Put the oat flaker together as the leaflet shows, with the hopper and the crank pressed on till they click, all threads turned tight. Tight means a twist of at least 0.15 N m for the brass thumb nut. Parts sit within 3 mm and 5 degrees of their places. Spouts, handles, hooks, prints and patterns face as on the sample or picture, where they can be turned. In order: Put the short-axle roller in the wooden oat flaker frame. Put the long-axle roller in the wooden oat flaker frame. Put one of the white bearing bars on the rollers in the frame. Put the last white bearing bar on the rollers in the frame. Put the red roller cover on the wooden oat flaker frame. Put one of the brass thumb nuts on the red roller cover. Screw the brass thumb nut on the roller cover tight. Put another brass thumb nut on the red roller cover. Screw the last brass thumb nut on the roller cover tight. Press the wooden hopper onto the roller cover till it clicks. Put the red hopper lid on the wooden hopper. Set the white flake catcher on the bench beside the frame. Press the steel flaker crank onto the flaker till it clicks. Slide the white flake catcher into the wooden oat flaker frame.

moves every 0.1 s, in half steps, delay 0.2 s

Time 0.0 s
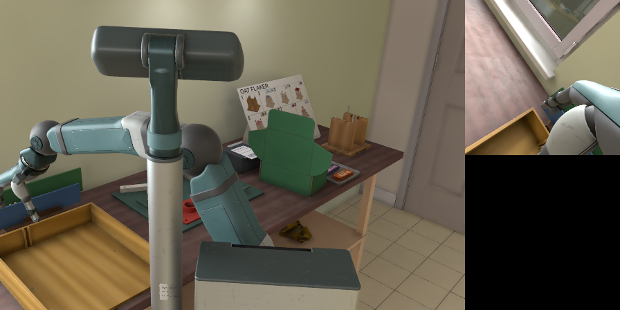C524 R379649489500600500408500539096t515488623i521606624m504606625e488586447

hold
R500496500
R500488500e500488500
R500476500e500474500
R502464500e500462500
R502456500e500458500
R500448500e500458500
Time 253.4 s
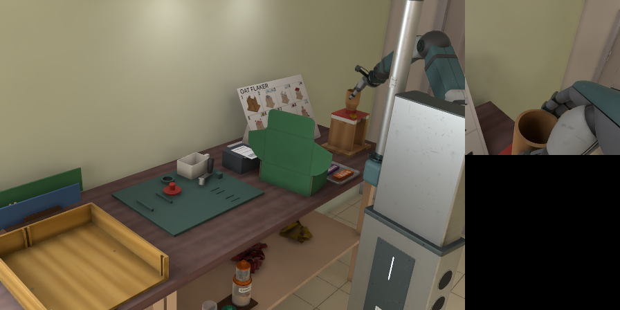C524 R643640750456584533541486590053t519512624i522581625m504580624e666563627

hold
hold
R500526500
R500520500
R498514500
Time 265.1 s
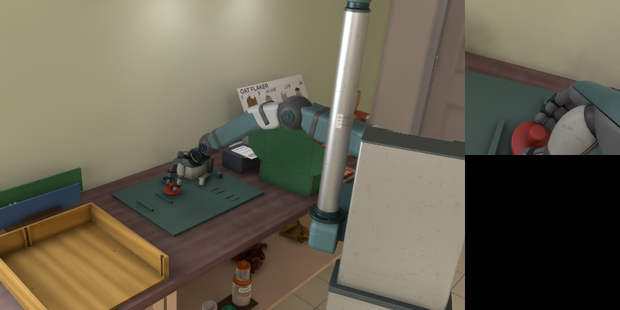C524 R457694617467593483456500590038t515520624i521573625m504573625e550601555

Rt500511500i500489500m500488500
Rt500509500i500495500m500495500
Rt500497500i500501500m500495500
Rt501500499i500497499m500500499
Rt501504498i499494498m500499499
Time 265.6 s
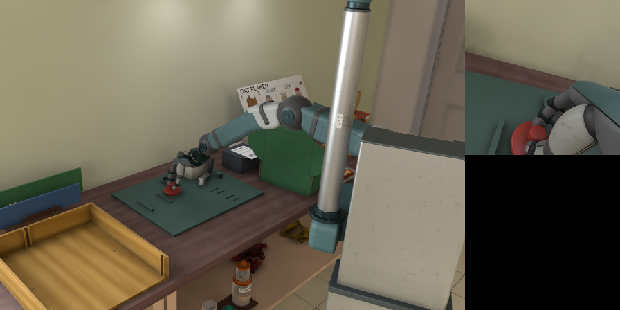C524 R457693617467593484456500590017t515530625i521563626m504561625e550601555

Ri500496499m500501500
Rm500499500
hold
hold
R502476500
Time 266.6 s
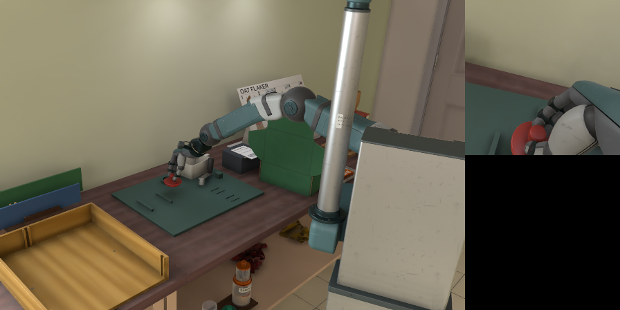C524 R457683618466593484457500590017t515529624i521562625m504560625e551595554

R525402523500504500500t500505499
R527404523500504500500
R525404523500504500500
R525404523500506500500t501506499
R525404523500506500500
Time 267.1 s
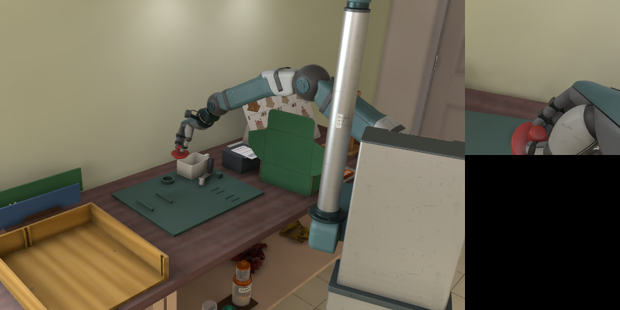C524 R464657624465593486461499592017t514529624i521562625m504560625e558579553

R525404523500504500500i500495499
R525404523500504498500
R527404523500506498500
R527404525500506500500
R525406523500506500500
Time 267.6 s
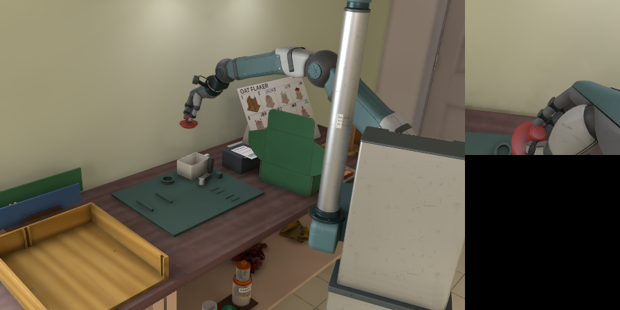C524 R471629631465593487466500594016t514530624i521562626m504560625e566568551

R520422518
R516442514500502500500
R509462509500502500500
R505478505
R502490504
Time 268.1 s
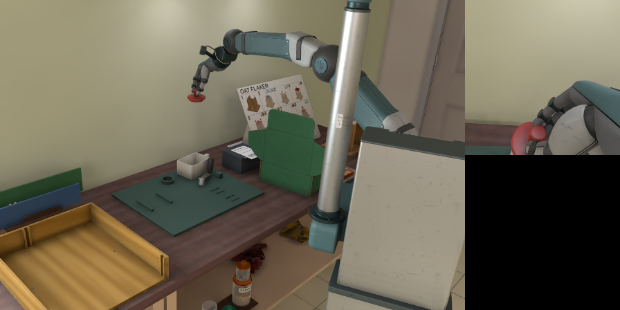C524 R476610635464593488469500595016t514530624i521562626m504560625e569565552

hold
hold
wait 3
R502500498
hold
hold
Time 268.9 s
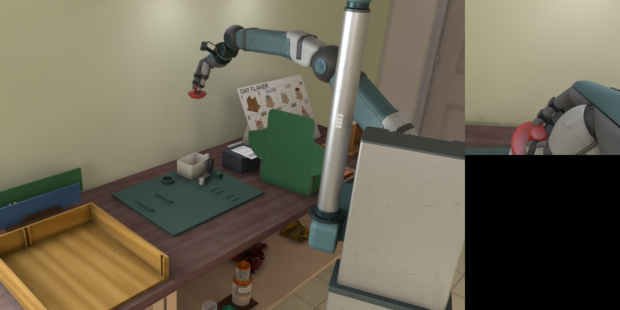C524 R476609636465593489469500595016t514530624i521562626m504560625e569566552

R500500500
hold
B501500499
B506500493
B515500483
B527499469
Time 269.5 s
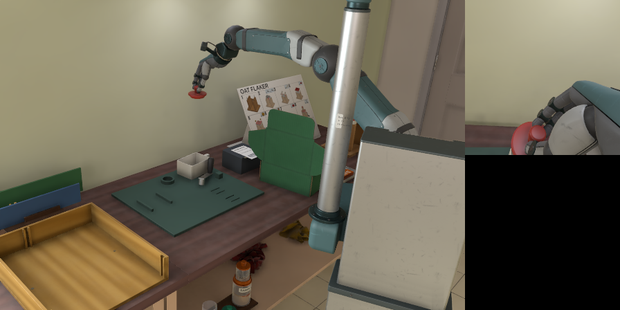C524 R477609636465593489469500595016t514530624i521562626m504560625e569566552

R505502507 B538498456
R507500507 B547498447
B555497441
B560496434
R504500501 B564496430
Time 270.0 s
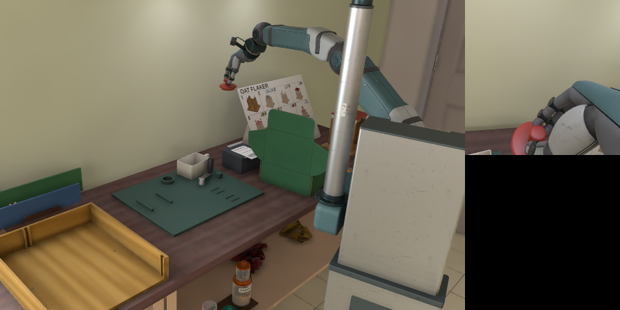C524 R507609671463593494483500599016t514530624i521562626m504560625e584566572

B566495429
B566495429
B563495433
B559496439
B553497445
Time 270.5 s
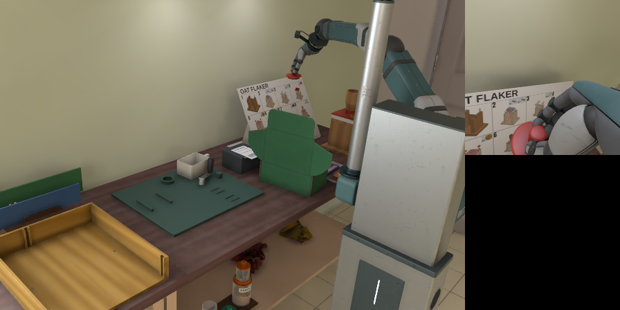C524 R584609727463593505513500599016t514530624i521562626m504560625e632565612

B545497453
B535498462
R498498496 B525498475
B514499487
R494498499
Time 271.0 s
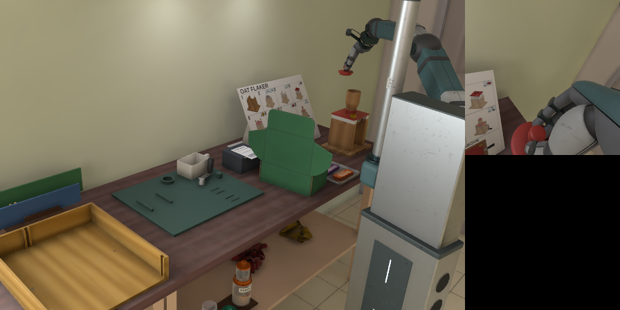C524 R635609748464593511529500596016t514530624i521562626m504560625e662565626

R496498499
hold
hold
hold
hold
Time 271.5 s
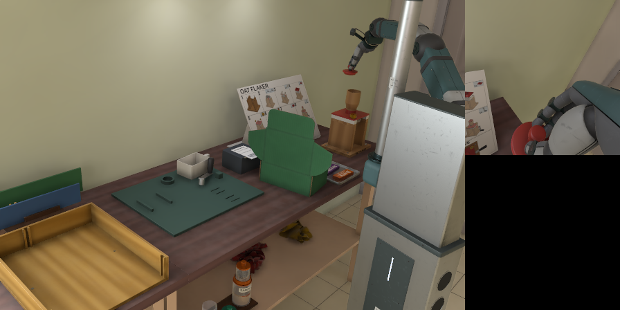C524 R635609749464593511529500596016t514530624i521562626m504560625e663566627

hold
Rm501498499
hold
hold
R516536500500504502500 B500500500
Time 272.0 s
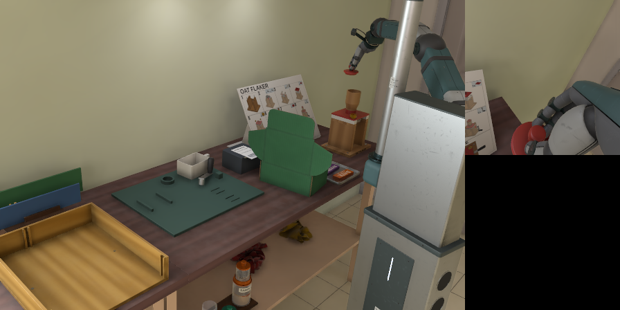C524 R636609749464593511530500596016t515530624i521562626m504560625e663566627

R531572502502508504500
R532574502502508504500
R524554501500506504500
R516534500500504502500
R510520499
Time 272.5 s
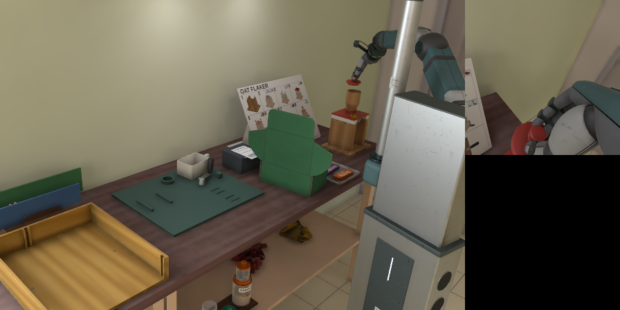C524 R641622750463592514534500594016t515530624i521562626m505560625e665565627

R506510499500502500500
hold
hold
hold
R502500500500502502500
R502502500
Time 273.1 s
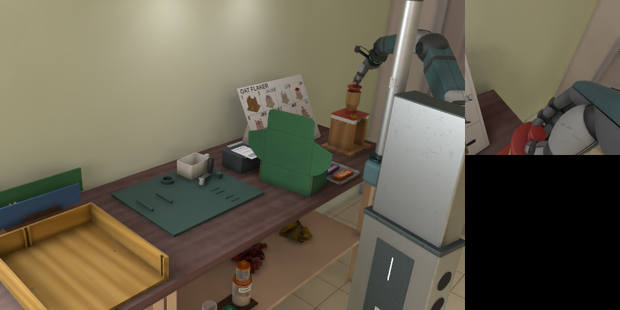C524 R643626750462592515536500593016t515530624i521562626m505560625e666565627

R502508500500502502500
R502514500
R500518498
R500516498
R500510500
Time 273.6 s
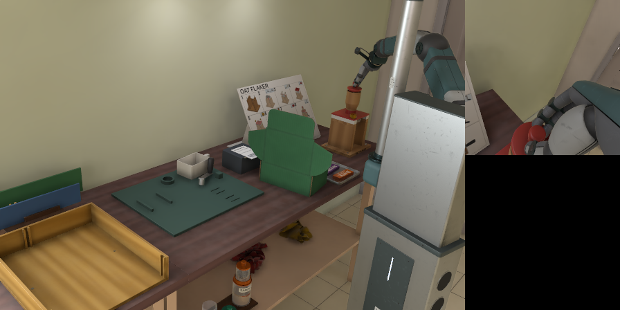C524 R643628750461591515538500593016t515530624i521562626m505560625e666565627

hold
hold
hold
hold
Rt502504499i500496499m500499500
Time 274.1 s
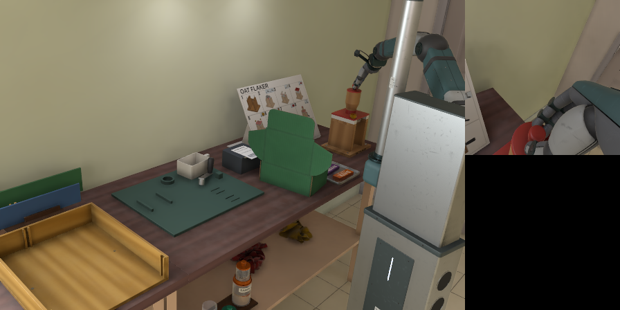C524 R643630750461591515538500593016t515530624i521562626m505560625e666566628

Rt501501500i500499500
Rt500499500i500501500m500501500
Rt499497500i500503500m500504500
Rt499495500i500505500m500506500
Rt500493500i500509500m500510500
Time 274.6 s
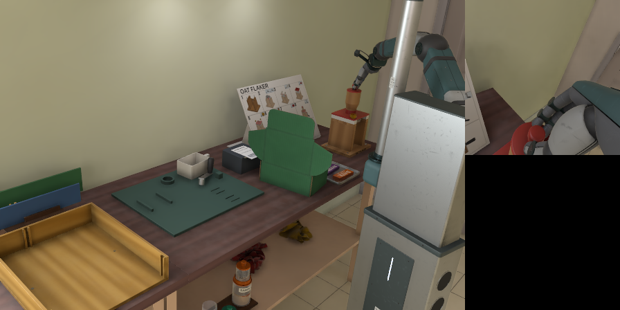C524 R643630750461591515538500593019t515528624i522563626m505560625e666566628

Rt500496500i500506500
hold
hold
hold
R500494498
R502466498
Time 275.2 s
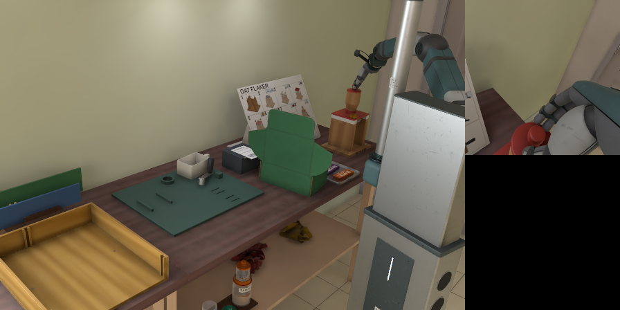C524 R643630750461591515538500593034t515522624i522571626m504571625e666566628

R498436496500498498500
R471432495501490496500
R443442495503482492500t501495500i499505499m500506500
R435460496503480492500t501483500i499517499m500517500
R445476497503484494500t500472500i500528500m500528500
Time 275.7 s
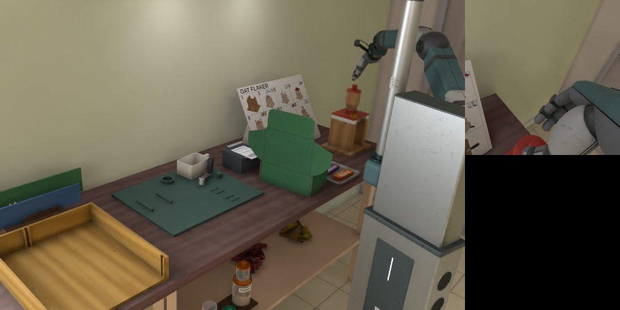C524 R637616749464592514531498595035t515522624i521572626m504572625e664564626

R464486498503490496500t500474500m500525500
R478492499502494498500
R488496497i500506499
hold
hold
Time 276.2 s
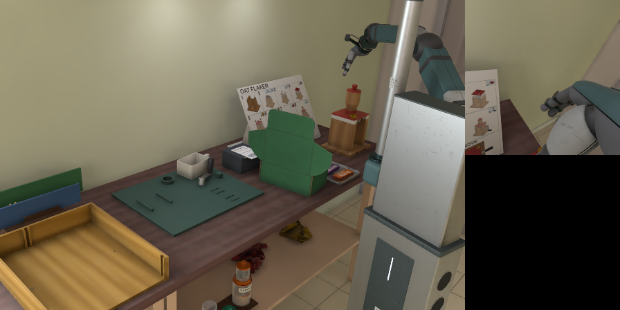C524 R628613748466593512522495597094t515492624i521600626m504602625e661565626

R500500500
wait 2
R500500500 B496500502
B486500507
B471500514
B457499520
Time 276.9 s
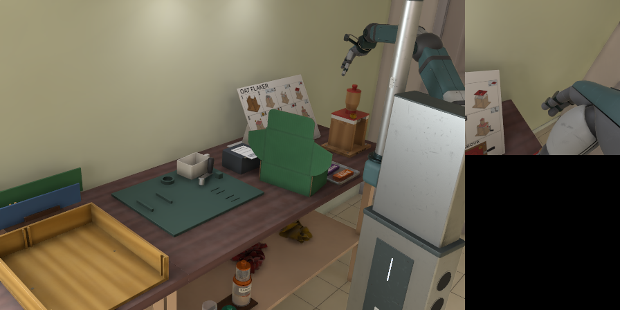C524 R627613748466593512522495598096t515491624i521603625m504602625e660565626

R493498495 B448499525
R498498496 B444499527
B444499527
B449499525
B458499521
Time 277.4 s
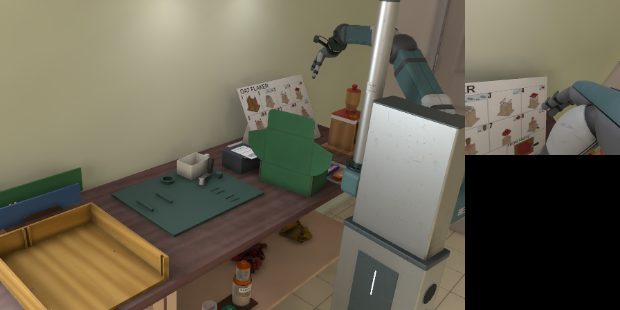C524 R583613726465593509512495599096t515491624i521603625m504602625e629565608

B471500514
R506500503 B487500506
B498500509
B501500524
R494500499 B501500543
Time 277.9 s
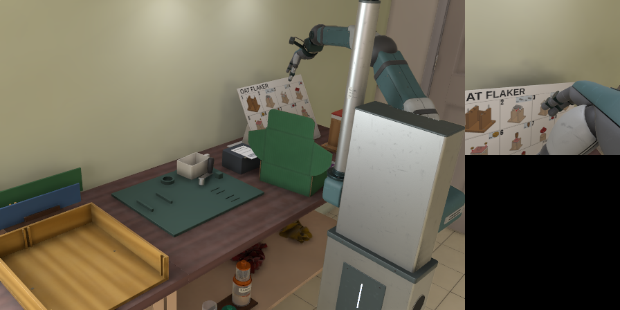C524 R565612715465593507507495600096t515491624i521603625m504602625e616565599

R489500495 B500500556
R498500498 B500500562
R502500500 B500500562
B500500555
B500500543
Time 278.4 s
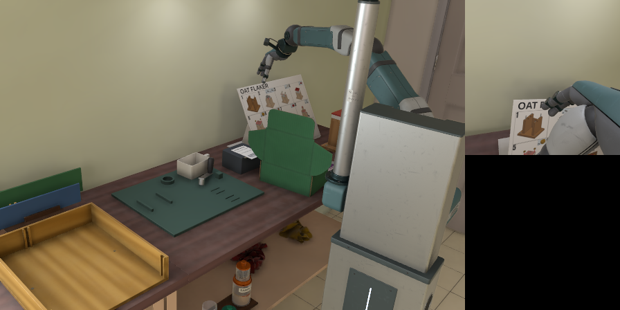C524 R532613701464593500489495599096t515491624i521603625m504602625e604565596

B500500526
R504498501
R504498503
R502500502
hold
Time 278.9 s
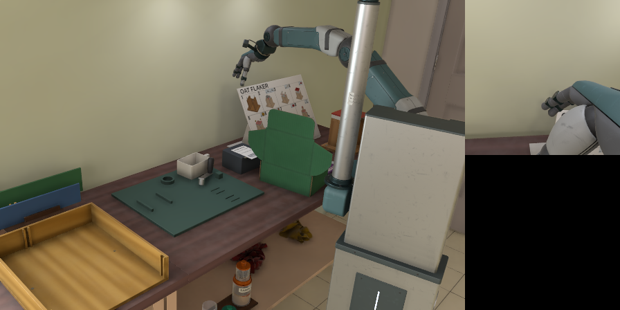C524 R513613689464593496478495597096t515491624i521603625m504602625e595565593

R500500498
hold
hold
hold
R480534484503490496500
R460566471509482493500
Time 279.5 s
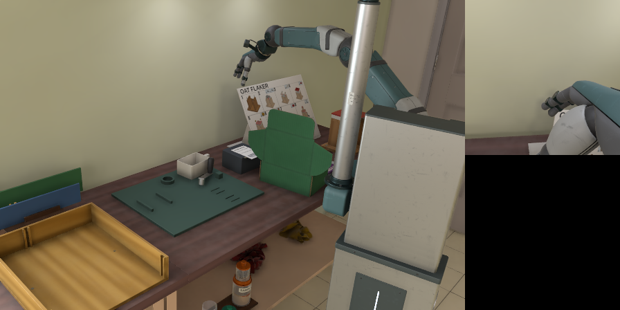C524 R514613689464593497478495598096t515491624i521603625m504602625e595565593

R451580464511478493500
R453578463511478493500
R455578463511478493500
R453580463511478491500
R451580464511478491500
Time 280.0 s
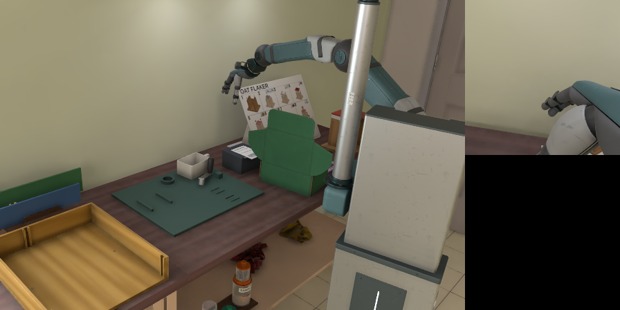C524 R503631681471596499461489592096t515491624i521603625m504602625e591567591

R451580462511478493500
R453578463511478495500
R453578461511478493500
R453578463511478493500
R451578464511480495500
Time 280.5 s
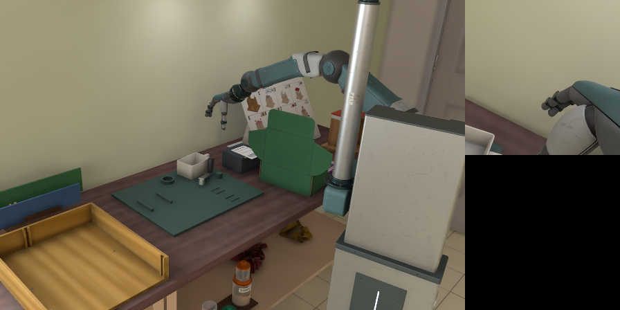C524 R491653672478597504442484580096t515491624i521603625m504602625e582576591

R453578461511480495500
R455576463513480494500
R462564468511482495500
R471548477508488497500
R480530484506492497500
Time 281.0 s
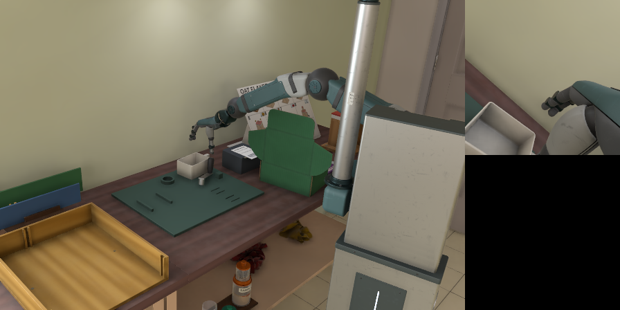C524 R478675662483598511425480564096t515491624i521603625m504602625e572592590

R489518489
R495508495502498500500
hold
hold
hold
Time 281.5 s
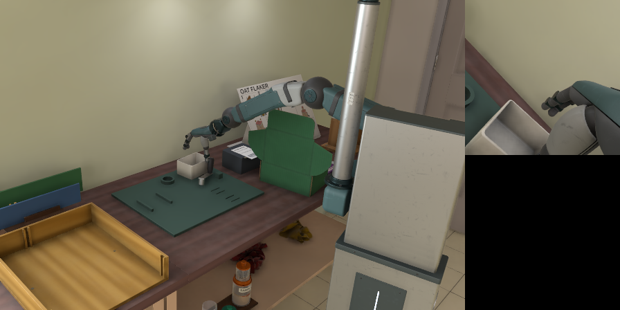C524 R475680660484598514422479559096t515491624i521603625m504602625e570596590

R498518502
R495538505
R493544507
R495536505
R498524502
R498514502
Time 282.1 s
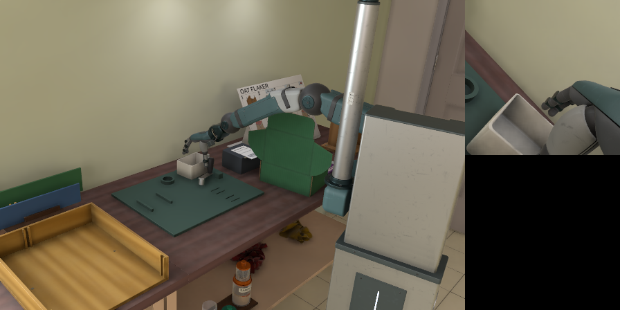C524 R473687661484598513422479560096t515491624i521603625m504602625e569602590

hold
hold
hold
Rt500507500i500494500m500494500
Rt500513500i500487500m500488500
Rt500512500i500487500m500488500
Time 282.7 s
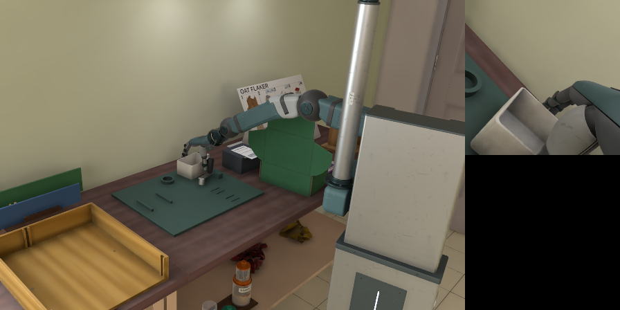C524 R473690661484598513422479560096t515491624i521603625m504602625e569606591

Rt500511500i500497500m500488500
Rt500504501i500499501m500501500
Rt500509501i500496501m499500500
Rt500513501i500491501m500498500
Rt500513501m500496500
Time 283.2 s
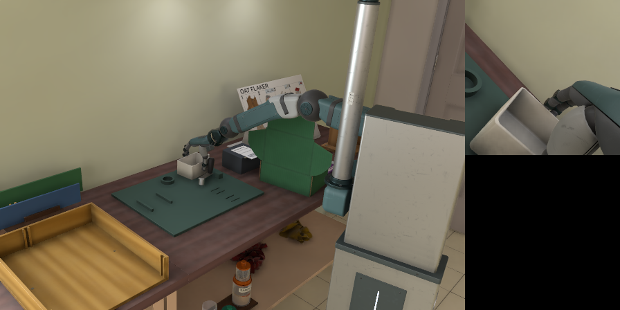C524 R473690661484598513422479560080t515499624i521594625m504594625e569606591

Rt501513501m500495500
Ri499491501
Rt501513501
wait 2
R500476500
R500448500
R502424498502500504500
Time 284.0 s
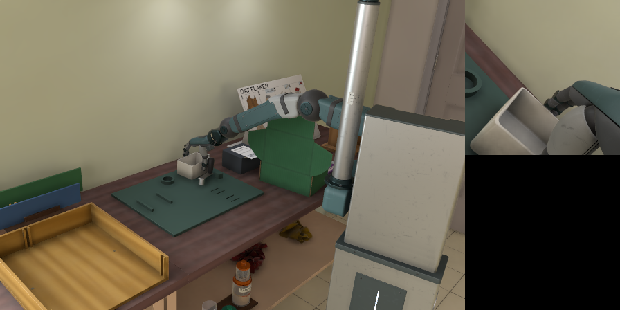C524 R473689661484598513422479560078t515500625i521593626m504593625e569605591

R504412498505500507500
R502400498507500511500
R502394500510500515500
R504392498512500517500
R504392498512500515500
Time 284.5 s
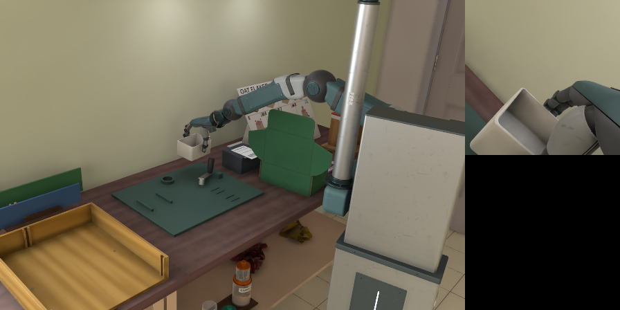C524 R473667661478596518424471559078t515500625i521593626m504593625e572591589

R504392498512500515500
R504392500512500517500
R510394503512502515500
R519396506512502515500
R532402514512504515500
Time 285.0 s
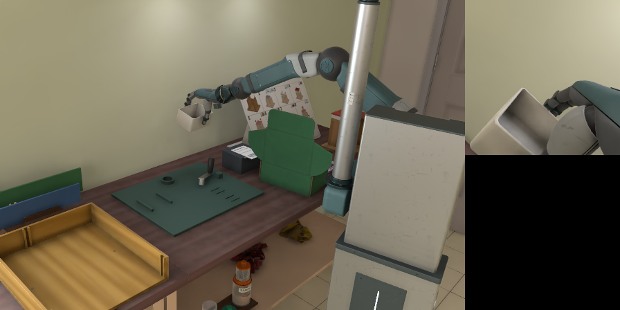C524 R474635661462588530431452554078t515500624i521593626m504593625e580569582

R549412522512506513500
R566428532509510509500
R580446541505512507500
R588466546503514506500
R595482549502516502500
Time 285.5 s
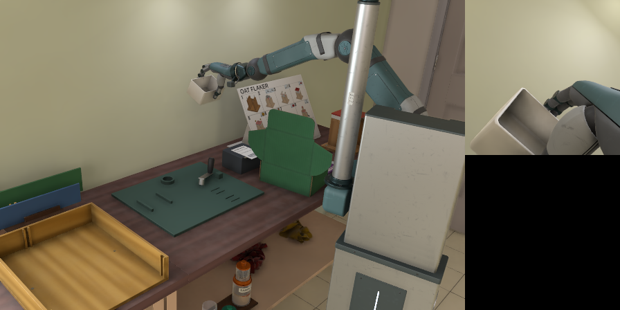C524 R488613669456580541441440554078t515499624i521593626m504593625e592556579

R597492551502516500500
R597498551500516500500
R597500551500516500500
R597500551500516498500
R597498551500516498500
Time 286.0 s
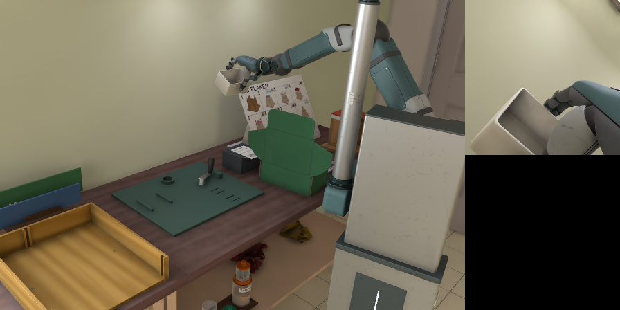C524 R511611681460579547449439561078t515499624i521593626m504593625e600551579

R599500550500518500500
R599500550500518500500
R599500548500518498500
R600500546500518498500t500514501i500493501m501497500
R602498544500518500500
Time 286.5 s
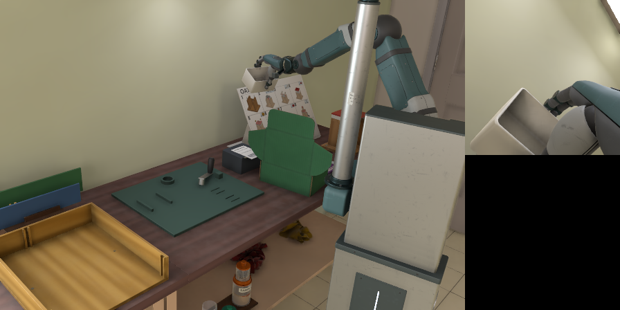C524 R538611694469579552459439568078t515499624i521593626m504593625e609548581

R604498540498518500500
R605498534498518498500
R606498529498518498500
R608502523498518498500
R607510517496516499500
